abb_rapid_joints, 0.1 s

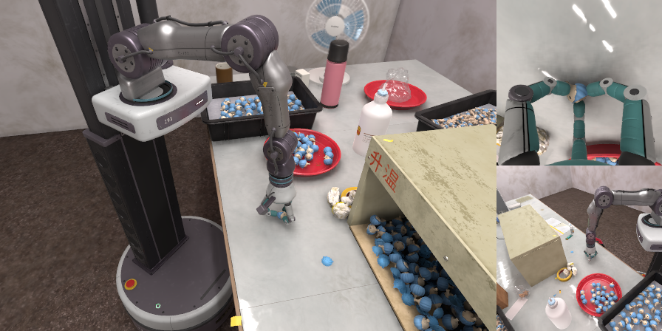R joints -8 72 96 7 -140, 441 55 8, 8 1 -100, -85 52 -6, 22, tips 0 -19 110, 15 8 110, -15 9 111. Torso joints 691. Camera 685 -454 646, -44 63 -64, 83 56 -1
MoveAbsJ [-8.1,72.5,96.4,6.6,-140.3], vmax, fine, tool0;
g_MoveTo 22.3;
Set_thumb [0.0,-19.0,110.2];
Set_index [14.5,8.4,110.1];
Set_middle [-15.4,8.9,111.0];
Set_torso [690.5];

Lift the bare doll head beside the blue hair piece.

MoveAbsJ [-8.0,72.6,96.5,6.2,-140.3], vmax, fine, tool0;
g_MoveTo 26.3;
Set_thumb [0.0,-22.0,110.2];
Set_index [16.6,9.4,110.1];
Set_middle [-17.4,9.9,111.0];
